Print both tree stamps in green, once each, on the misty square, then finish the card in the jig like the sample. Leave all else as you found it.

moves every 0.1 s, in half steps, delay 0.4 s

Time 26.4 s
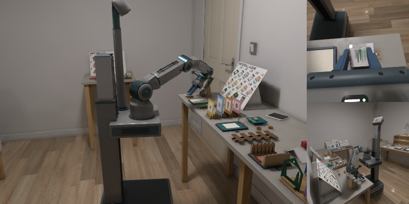C517 R569633741436576489482499598040e553563682

R514416500500528500500
R523418497501536501500e505454459
R527428499501538501500e506460458
R528438497500538500500
R528444497500538500500
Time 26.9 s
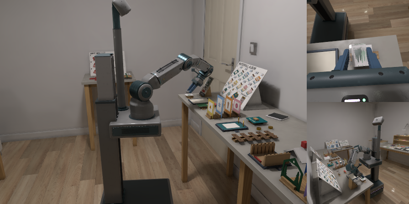C517 R570624741436577493489500599040e552556679

R530452496500538500500
R533458496500540500500
R533462496501540501500
R531466495501538501500
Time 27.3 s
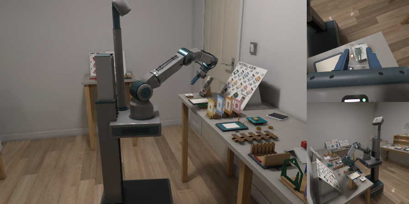C517 R575609741437577511517500598040e552547671

R531472492500538500500
R533476490500540500500
R533480490501540499500
R533482490501538499500
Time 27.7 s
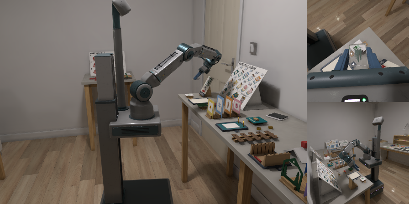C517 R581601740442576527542500591040e552541665

R533486490500538500500
R533490490500538500500
R531496489500538500500
R530498487500540500500
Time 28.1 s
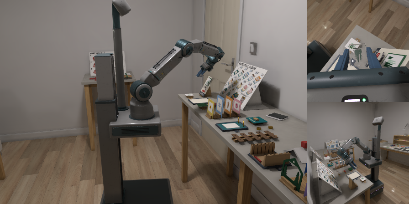C517 R589596738452576543567500574040e549534658

R530502487500540500500
R531506486500538500500
R531510486500538500500
R530514485500540500500
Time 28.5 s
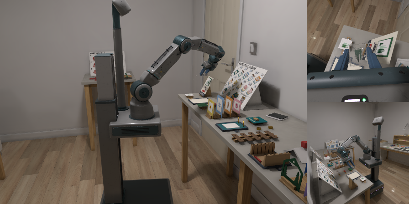C517 R596593736467576555585500552040e546528653

R527516485500540500500
R527520485501538499500
R527528485500538500500
R527532485500538500500
